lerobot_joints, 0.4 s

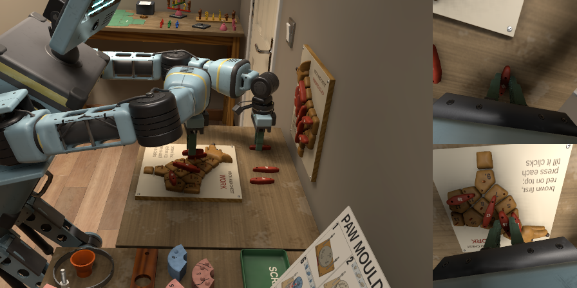R joints 137 14 -98 98 105 -84 71, 466 -7 75, 0 0 -100, -17 98 0, 19. L joints 122 9 -91 40 91 -90 34, 685 139 16, 0 0 -100, -4 100 0, 19. Torso joints 349. Camera 465 -1131 695, 6 88 -47, 100 -4 6
{"right_j1.pos": 136.7, "right_j2.pos": 14.5, "right_j3.pos": -97.8, "right_j4.pos": 97.8, "right_j5.pos": 104.6, "right_j6.pos": -84.2, "right_j7.pos": 71.5, "right_grip.pos": 17, "left_j1.pos": 121.7, "left_j2.pos": 8.9, "left_j3.pos": -90.8, "left_j4.pos": 40.4, "left_j5.pos": 90.8, "left_j6.pos": -89.9, "left_j7.pos": 33.6, "left_grip.pos": 17, "t1.pos": 349.5}

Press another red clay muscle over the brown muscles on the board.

{"right_j1.pos": 136.2, "right_j2.pos": 14.2, "right_j3.pos": -97.9, "right_j4.pos": 98.4, "right_j5.pos": 104.2, "right_j6.pos": -83.8, "right_j7.pos": 72.2, "right_grip.pos": 0, "left_j1.pos": 121.7, "left_j2.pos": 8.9, "left_j3.pos": -90.8, "left_j4.pos": 40.4, "left_j5.pos": 90.8, "left_j6.pos": -89.9, "left_j7.pos": 33.6, "left_grip.pos": 0, "t1.pos": 349.5}
